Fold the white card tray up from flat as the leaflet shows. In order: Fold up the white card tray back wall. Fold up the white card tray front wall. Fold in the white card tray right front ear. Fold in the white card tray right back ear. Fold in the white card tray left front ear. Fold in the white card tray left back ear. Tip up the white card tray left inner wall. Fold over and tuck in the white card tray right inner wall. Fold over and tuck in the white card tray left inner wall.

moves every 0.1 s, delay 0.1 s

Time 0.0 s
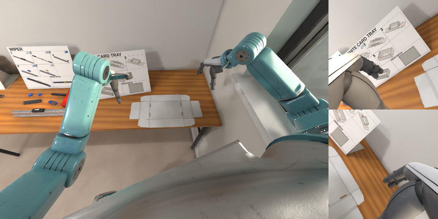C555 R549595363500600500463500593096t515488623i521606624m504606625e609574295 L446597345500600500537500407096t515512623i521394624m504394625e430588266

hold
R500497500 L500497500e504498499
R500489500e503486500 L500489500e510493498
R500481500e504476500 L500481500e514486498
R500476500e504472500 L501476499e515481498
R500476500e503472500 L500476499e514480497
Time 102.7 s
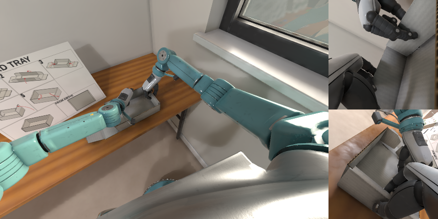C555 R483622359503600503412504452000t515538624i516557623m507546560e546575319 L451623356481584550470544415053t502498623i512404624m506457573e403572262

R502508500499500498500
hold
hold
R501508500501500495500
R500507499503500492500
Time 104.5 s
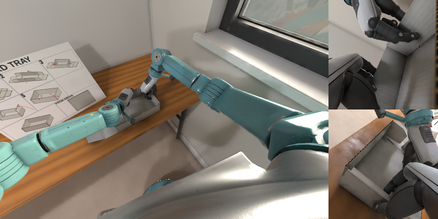C554 R482623359512599509413515452000t515536624i517556623m507545559e544575320 L451623357481584551470544415053t502498623i512404624m506457574e403573263

R504521501i500499500
R504522501497501499500t501513496
Rt501513496i500499500
Rt501513496i500501500
Ri500501500
hold
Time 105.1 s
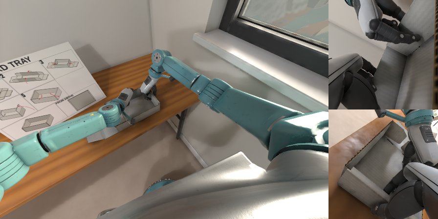C554 R482624359511599509413514452001t515534625i517556623m507545557e544575320 L451623357481584551470544415053t502498623i512403624m506457574e403573263

hold
hold
Rt501513496
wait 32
L501517501
hold
hold
hold
hold
hold
hold
hold
hold
hold
hold
hold
hold
Rt501516495i500498499m499500506
R506519502496501501500t502524491i501490496m499500507
R506518502t503530487i503484493
Rm500500506
hold
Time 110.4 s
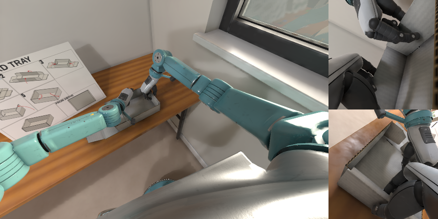C554 R482624359510599508413513452000t515534625i518552622m507545558e544575320 L451623357481584551470544415053t502498623i512403624m506457574e403573263

R500503503499500500500
hold
Rt503529488m500500504
R499504502
hold
L499500502500500499500t510501501i503505501
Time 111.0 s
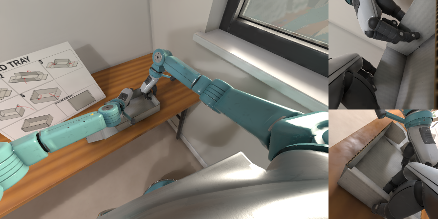C555 R482623359510599509413513452000t515535625i518554622m507545559e545575319 L451623356481584551470544415054t502499623i512404624m506457573e403573262

L499495501501501498500t510502501i503503501
L499489502t508504501i502500501
L499480500t505504500i501497500m500500501
Ri502485493 L499471501499500500500t503502500
L499469499493498501500t502500500i501500500e493471511
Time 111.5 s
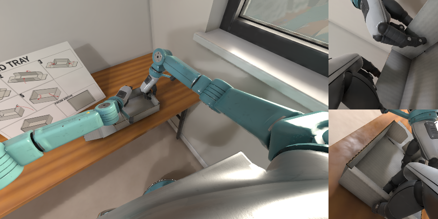C555 R482623359509599509413512452000t515536625i518554623m507545559e545575318 L451616356482584551470545416057t514502624i515404625m506457574e400568262

L500472494488497501500e495465514
L503480485484496501500
L505488477482496502500i499500500
L506494473481496502500
L506497472481496502500
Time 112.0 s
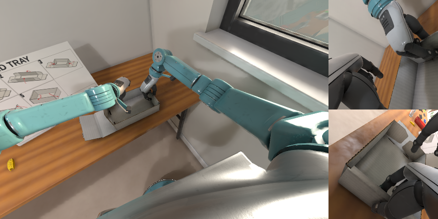C555 R481623359509599509413512453000t516536625i523554623m507545559e545575318 L452605348478593528475523406057t515502624i515404625m506457574e399554267

L506499472480496502500
L506499472481496502500
Rt503527488i497484492 L507499472481495502500
L507500472481495502500e509489509
L506502473481496502500
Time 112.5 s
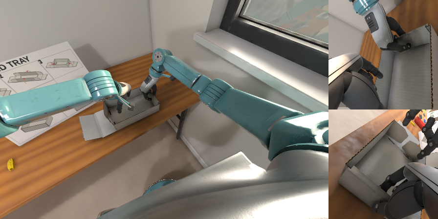C555 R481623359509599509413512453000t516536625i525554623m507545559e545575318 L455604333474597498481493402057t515502624i515404625m506457574e401550270

L505506475481496502500
Rt503528487i492486492 L505516481481495502500
L504526488483496501500
Rt504529487 L502531495487497501500
L500531499492498501500
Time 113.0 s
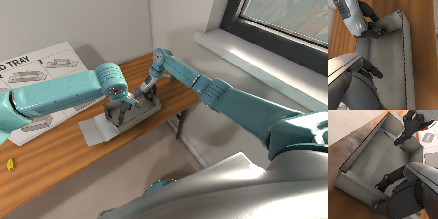C555 R481623359509599508413512453000t517536625i528552622m507545559e545575318 L458611320473589463490459410057t515502624i515404625m506457574e409551275

Rt505529488i492485492 L500525501
L500520501
L500516501
Rt506529487i497485492 L500516500i501500500
L500515500
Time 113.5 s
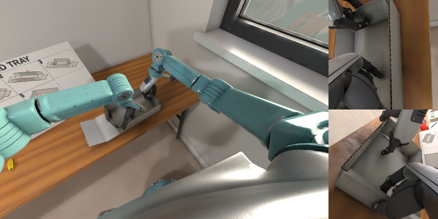C555 R481623358510599508413512452000t517535625i522552622m507546560e544575319 L458621320473587458491455411057t516503624i514404625m506457574e411556275

Rt507531486i500487493 L499517499498502500500
Ri502489495 L496517497497509500500i503495500
L493516496496515501500i504492500e495501497
L492515495495518501500i504489499
L491515495495517501500t496497501i505487499
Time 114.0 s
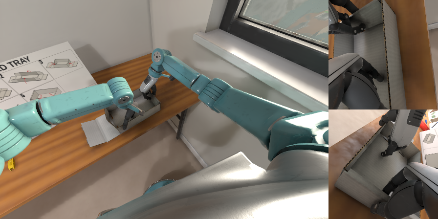C555 R481623359510599508413513452000t517535625i517553622m507546560e544575319 L457623323467588467479459412055t518504624i512412626m506457574e410556275

Rt506530487 L492515496495513501500t494496501i505486499
L493515496495509501500i506484498
L494515496494506500500t489494500i507483497
Lt487494500i508482497
L494515497t486494500i509482497
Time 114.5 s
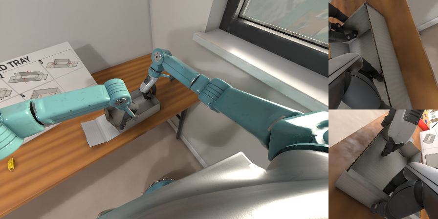C555 R481623359510599508413513452000t517535625i517553622m507546560e543575319 L456623323462588472466458416056t524504624i512410625m506457574e408555274

Lt484494500i509481497
Rt505530487 Lt483494500i511480497
Lt481494499i511479496
Lt480494499i512479496
R503503502497499503500t504526490i501492497 L497515497494498500500t480494499i513478496
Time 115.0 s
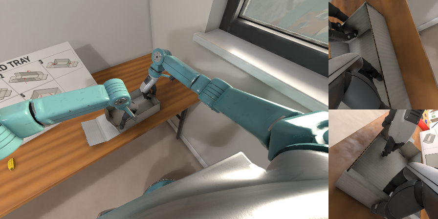C555 R481623359510599508413513452000t517535625i517553622m507546560e544575319 L456623323462588472466459415055t521502624i512409625m506457574e408555274

R505501501493497507500t504523491i501495498 L499513497494492500500t480494499i514478496
R505501501490497510500t504521492i501496498 L500512497494489499500t481495498i515478495
R504502502490498512500t503520493i500497499 L502512496493488499500t488497499
R502503502492500511500t503520493i500498499 L502512497493492500500t502497500i504496499m500500499
R502505502493501510500t503520493i500499500 L502512498493497500500t508494501i501505500m500500497
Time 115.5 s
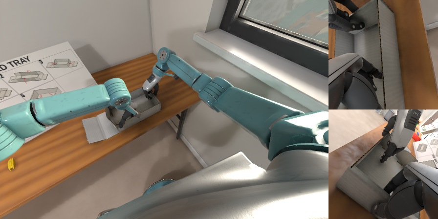C555 R482622359496600497415495448002t516532626i517553622m507547562e544574320 L456622322469589466482460410053t505498624i515403626m506457574e409556274

R502508501 Lt509490501i501510501
R502512501498500501500i500501500 Li502508501m500500497
R501515500499500498500t501520494 Lt502510500i503495498m500500502
R501518500500501496500t499520494i500499500 Li503492497m500500502
R501520500500501495500 Li503488496m500500502
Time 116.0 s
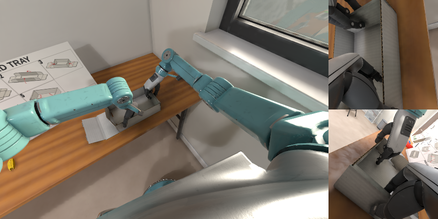C555 R482622359490599495416489447003t517532626i517554622m507547561e544574320 L457623322469588465483458411047t515496625i513411628m506457572e410556275

R501522500500501495500 Li504488495m500500502
R501523500500501495500t500519494i500499499 Li504491496
R502523500499501496500 Li505492498
R502523500 Li505492499
Li506492501
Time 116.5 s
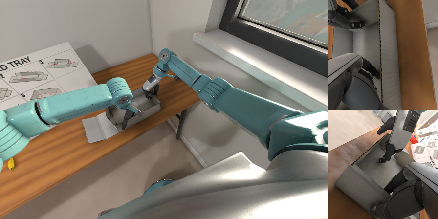C554 R481623359496600500415496448002t517532626i517553622m507546559e543574320 L457623322469588464483458411056t515502625i513406622m506457575e410557275

Li506493501
Li507493501
Li507493501
hold
Li507492500
R503521500 L499507498t500503499i508489499
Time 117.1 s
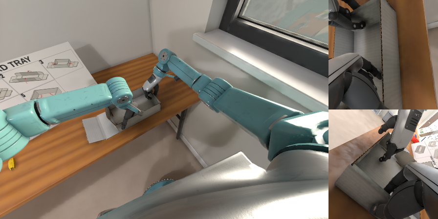C554 R481623359496600500415497448002t517531626i517553622m507546559e544575320 L457622322469588464483458411056t515502625i514407625m506457575e410556275

R505518501496503500500 L499496497t500507499i508484498
R506516501495505501500 L500484497i508485497
R506514501 L501474500i505489496e498483503
R504513500496502501500 L501470500i502496498e498480503
R502512499 L499469499499498499500i498502501
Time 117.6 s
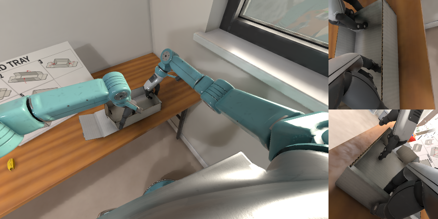C555 R483623359494600498413494451000t517536625i516556623m507545559e546576318 L457614320469587462483455412071t515509624i522391622m506457575e408551275

L497470498500495499500i494506502
L490473496501489497500i493507502
L483478493503485495500
L476487490503482495500i498502501
L472494488503482495500
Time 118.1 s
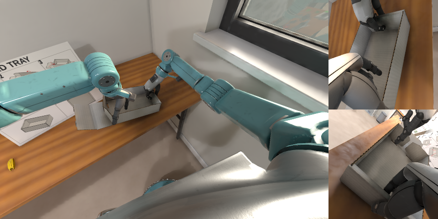C555 R483624359493600497413492452000t517536625i516556623m507545559e546576319 L453600317480590460496459409068t515509624i515397624m506457575e400546270

L470498487503482495500
L469500487504482495500
L470501487503481495500e473501472
L470501487503481495500e475500471
L470500487503482495500e476500469
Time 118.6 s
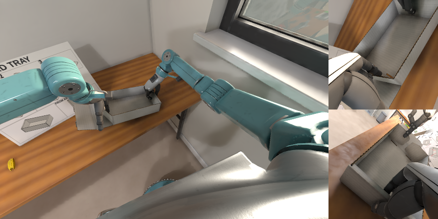C555 R483623359493600497413492452000t517536625i516556623m507545559e546576319 L438599310502593464523464410068t515509624i515397625m506457575e385547256

L470500486504482494500
L470500486504482495500
L470501486503482495500
L470501486503482495500
L471504486503482495500
